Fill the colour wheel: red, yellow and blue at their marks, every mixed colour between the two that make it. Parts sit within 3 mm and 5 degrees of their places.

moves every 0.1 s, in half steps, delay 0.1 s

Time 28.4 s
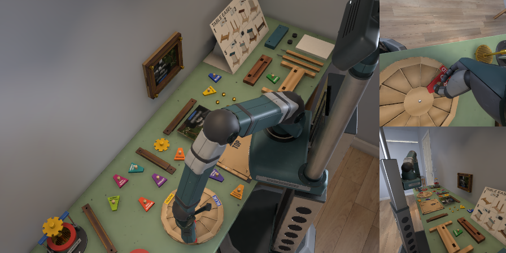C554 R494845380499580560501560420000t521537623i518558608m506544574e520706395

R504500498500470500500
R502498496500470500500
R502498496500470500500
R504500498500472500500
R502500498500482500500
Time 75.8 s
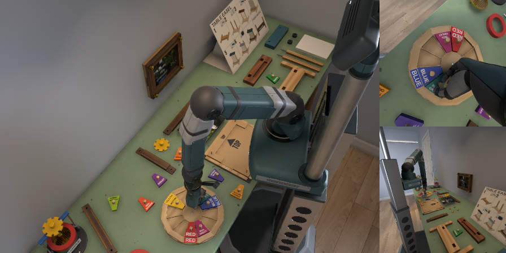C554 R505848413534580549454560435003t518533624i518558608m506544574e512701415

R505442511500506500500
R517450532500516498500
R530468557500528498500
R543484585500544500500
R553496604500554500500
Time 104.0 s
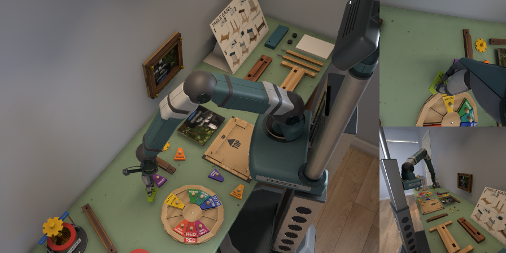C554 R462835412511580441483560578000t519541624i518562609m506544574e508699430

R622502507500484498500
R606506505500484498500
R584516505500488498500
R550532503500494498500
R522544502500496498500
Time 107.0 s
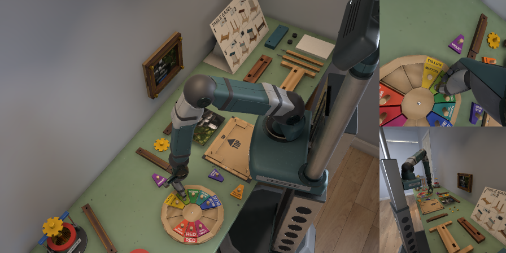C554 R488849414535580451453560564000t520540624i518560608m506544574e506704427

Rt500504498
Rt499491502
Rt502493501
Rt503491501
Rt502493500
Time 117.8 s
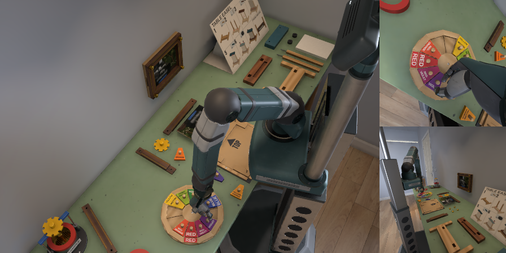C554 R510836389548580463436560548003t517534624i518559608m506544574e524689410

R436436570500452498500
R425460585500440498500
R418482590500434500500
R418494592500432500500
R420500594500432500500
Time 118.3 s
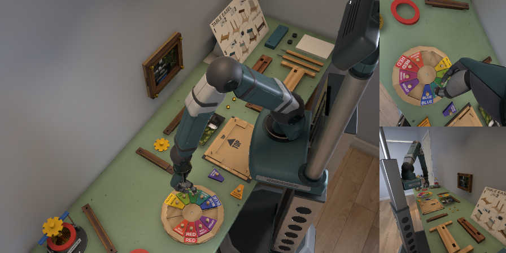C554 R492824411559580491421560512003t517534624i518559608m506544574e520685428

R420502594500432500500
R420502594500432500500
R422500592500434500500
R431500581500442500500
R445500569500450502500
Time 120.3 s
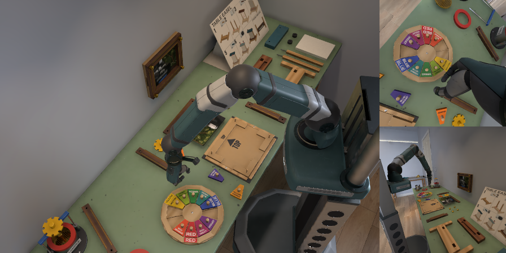C554 R492824424541580543445560442003t517534624i518559608m506544574e536696428

hold
hold
R500500502
hold
hold
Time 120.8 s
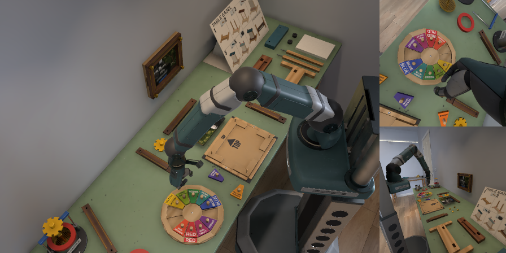C554 R493824422541580544445560442003t517534624i518559608m506544574e540696426

hold
hold
hold
R506500503500494500500 B500500500
R512500505500484500500
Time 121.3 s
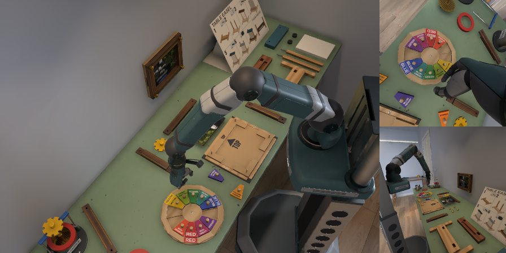C554 R493824423540580545446560441003t517534624i518559608m506544574e540696426

R529500513500464500500
R546500521500440500500
R563500529500420500500
R573500534500408500500
R577504536500404500500
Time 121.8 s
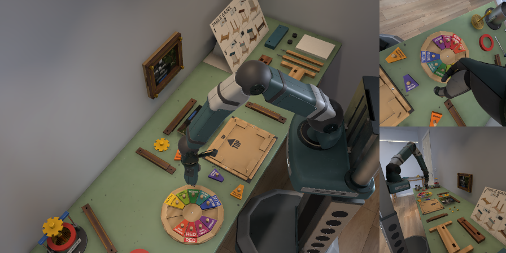C554 R506824430508580560489560421003t517534624i518559608m506544574e545688427

R576512538500402498500
R572536538500406498500
R565558537500414500500
R549570529500434500500
R532570517500456498500
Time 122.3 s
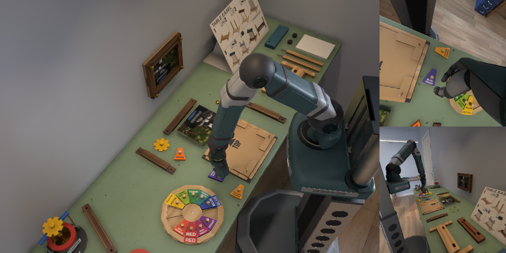C554 R522835439462580547549560437003t517534624i518559608m506544574e544690431

R517550508500478498500
R506528503500492500500
hold
R500502500
hold
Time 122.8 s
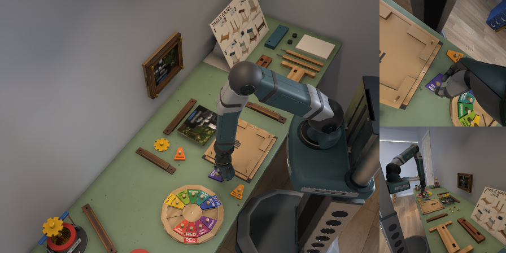C554 R524843440458580543556560443003t517534624i518559608m506544574e539696432

hold
R496504500
R494508501
R492512501
R494518499
R498524500
R500526500
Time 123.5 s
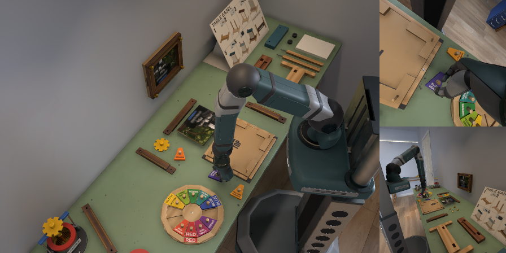C554 R522846440458580543556560443003t517534624i518559608m506544574e536700431

R500524500
R500518500
R500510500
hold
hold
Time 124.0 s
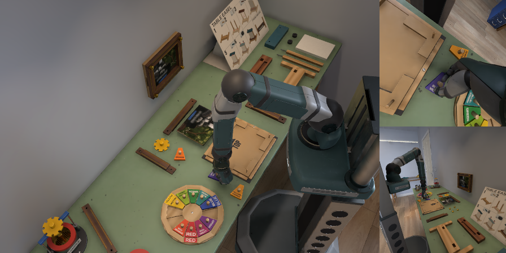C554 R522851440458580543556560443002t517534624i518559608m506544574e534704431

Rt500496500
Rt498496500
Rt499509498
Rt499509498
Rt500509498
Rt502509498
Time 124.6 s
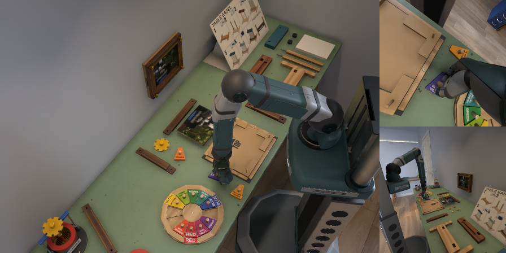C554 R522851440458580543556560443000t516537624i518559608m506544574e534704431

Rt502509498
hold
hold
R500492500t501507498
R500478500
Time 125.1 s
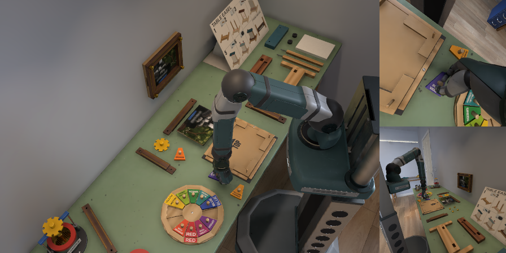C554 R522851440458580543556560443000t516538624i518559608m506544574e534704431

R500454498500502500500
R501434494500510500500
R496436481500528500500
R489452467500550500500
R483476452500574500500
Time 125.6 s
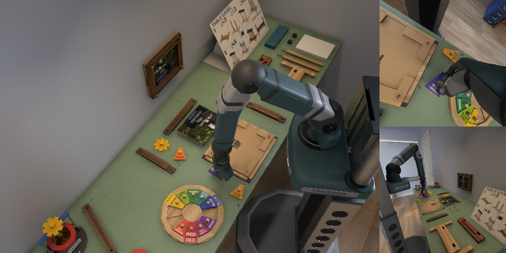C554 R522837437465580549547560435000t517540623i518562609m506544574e543691428

R482492442500592500500
R480500438500600500500
R480500440500600500500
R480500442500600500500
R480500444500602500500
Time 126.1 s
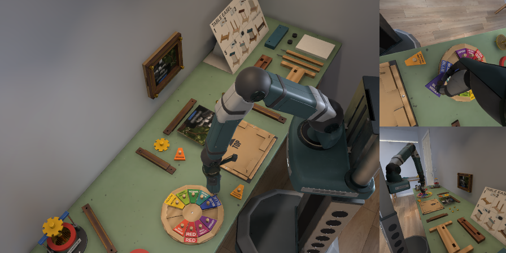C554 R519835423509580560488560421000t517540623i518562609m506544574e543692421

R482502444500602500500
R484500446500602502500
R485500448500602502500
R487500448500598500500
R489506455500586500500
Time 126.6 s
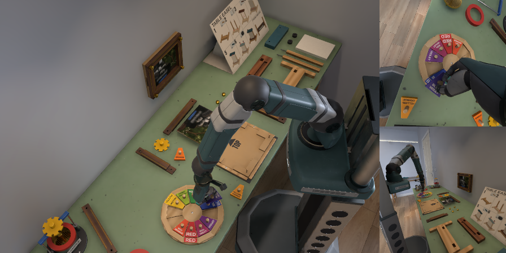C554 R516835407554580527428560465000t517540623i518562609m506544574e542695416

R492514465500570502500
R496530477500546502500
R499542490500522500500
R498538498500508500500
R498524500
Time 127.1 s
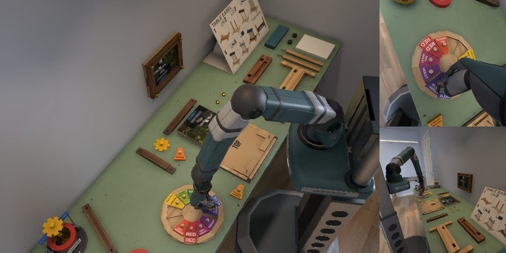C554 R515842397560580495421561507000t517540623i518562609m506544574e539702412

R502512500
hold
R500500500
hold
hold
R500500502500498500500
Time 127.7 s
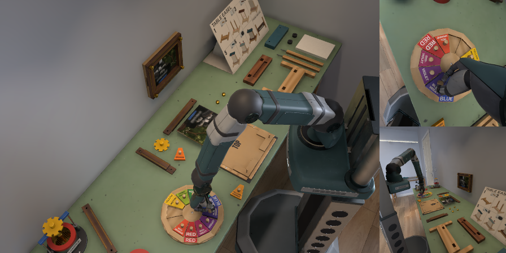C554 R514845397560580494420560508000t517540623i518562609m506544574e538703412

R502502504500494500500
R502506502
R500510500
R498510500
R498508502
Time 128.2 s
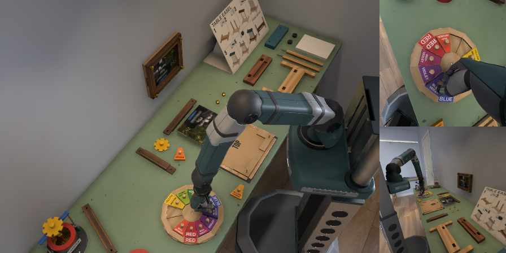C554 R515846397560580496420560506000t517540623i518562609m506544574e537705411

R498508502
R500508500
R500508498
R502508498
R502506500
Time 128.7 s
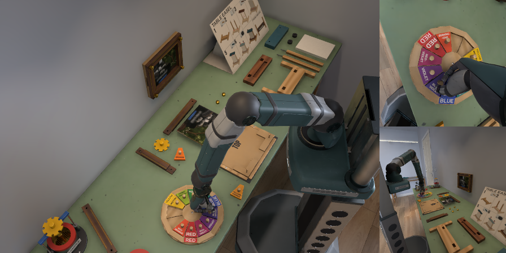C554 R514848397560580496420560506000t517540624i518561608m506544574e536707411

hold
Rt504505498
Rt505505498
Rt501497500
Rt500496500
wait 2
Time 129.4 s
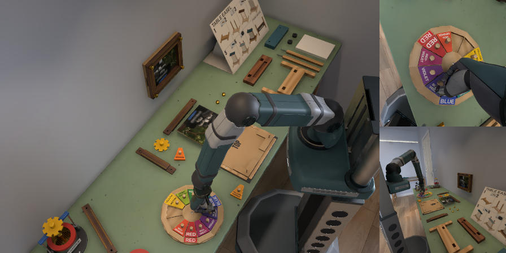C554 R514849397560580496420560506000t519536624i518560608m506544574e536707411

Rt500499500
Rt499499500
hold
Rt499500500
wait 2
R500492500
R502480500
R504458502500498500500
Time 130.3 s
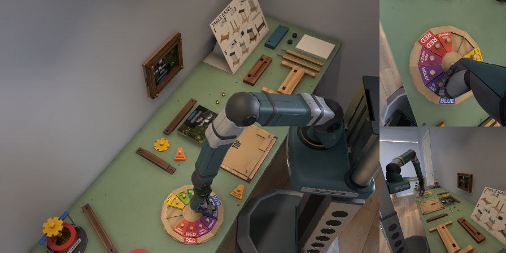C554 R515847397560580496420560506002t517535624i518560608m506544574e537705411

R507442507500492500500
R526450519500474500500
R547468535500454498500
R571484552500432498500
R590494564500416500500
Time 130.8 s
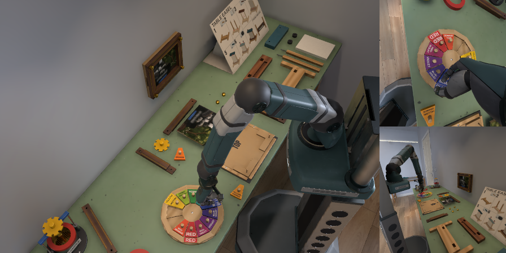C554 R525836406558580516423560479002t517535624i518560608m506544574e543694415

R595502568500412500500
R590508566500418498500
R567520549500438498500
R543530531500460500500
R521528514500480500500
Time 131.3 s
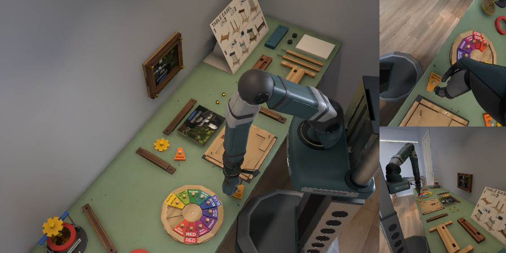C554 R544840421537580547451560437002t517535624i518560608m506544574e543693419

R508520505
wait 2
R500500500
hold
R500502500
R500510500
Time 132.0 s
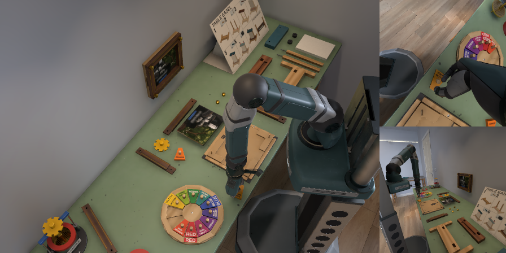C554 R545843422536580548452560436002t517535624i518560608m506544574e541695419

R500518502
R500526502
R500530502
R498528500
R500520500
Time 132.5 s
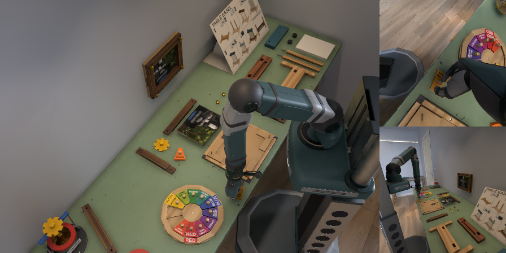C554 R545848422536580548452560436002t517535624i518560608m506544574e538701418

R500512500
hold
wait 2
Rt499496500
Rt500507499
Rt501509498
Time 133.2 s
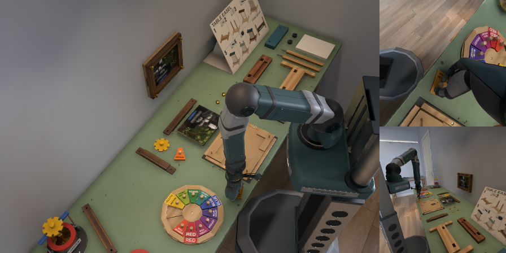C554 R545851422535580548452560436002t517533624i518558608m506544574e536703418

Rt501509498
Rt502509498
Rt502509498
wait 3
R500494500
R500482500
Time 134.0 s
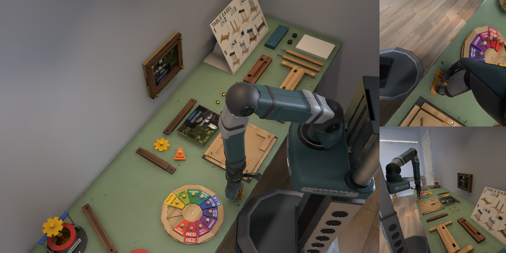C554 R545850422535580548452560436000t518539624i518560608m506544574e537703418

R498456500
R492436497500504498500t504505498
R473436491500512498500
R445450484500524500500t504504499
R414472475500536500500
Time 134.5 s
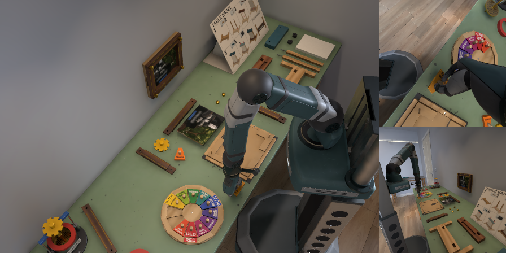C554 R539837420540580545446560441000t522541623i518562609m506544574e545690420

R393490469500546498500t499504499i500498499
R383498464500550500500t495505498i500499499
R381500463500552500500
R381500463500552500500
R381500465500552502500
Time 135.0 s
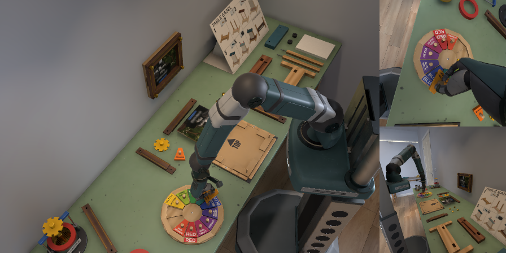C554 R508835410557579522426561471000t518541623i518563609m506544574e539698419

R381500465500552502500
R387502466500552502500
R405508470500544502500
R426516476500532502500
R455532485500520502500
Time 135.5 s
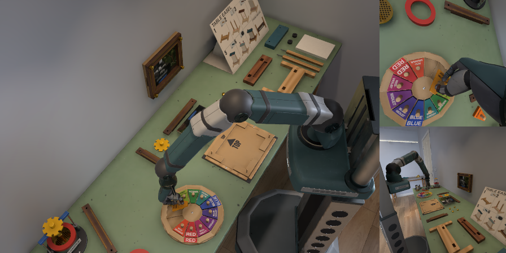C554 R481837400561579497421561505000t518541623i518563609m506544574e531713417

R481544494500510502500
R494536499
R498522500
hold
hold
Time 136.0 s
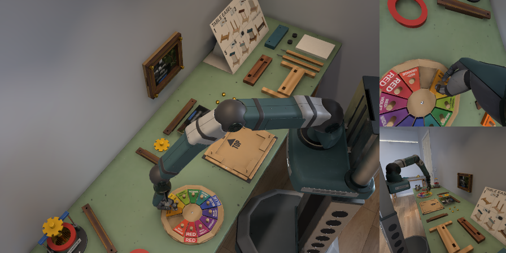C554 R478845399560580494421560508000t518541623i518563609m506544574e529721417

hold
R500498502500496500500
R500498502500492500500
R500502502
R500508500
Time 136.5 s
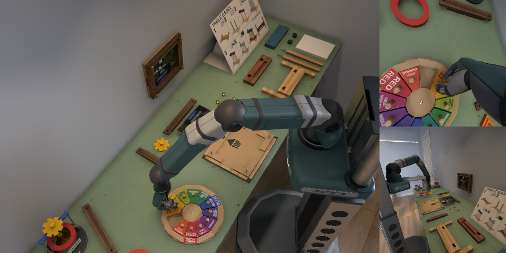C554 R478844400560580496420560505000t518541623i518563609m506544574e529721417

R500510500
R500510500
R500510500
R502512500
R502512500
